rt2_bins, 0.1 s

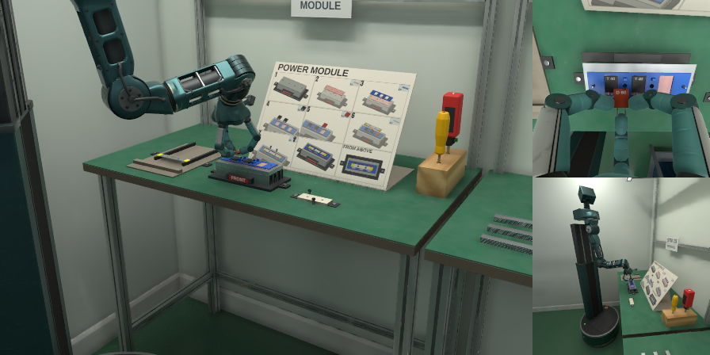R 397 160 871, 8 7 -99, 24 -97 -5, 21, tips 0 -20 136, 17 10 137, -15 9 136. Base. Camera 159 -1182 1303, 22 91 -34, 97 -24 -1

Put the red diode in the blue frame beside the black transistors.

0 140 119 127 127 128 127 221 128 128 128 128 128 128 128 128 128 128 128 128
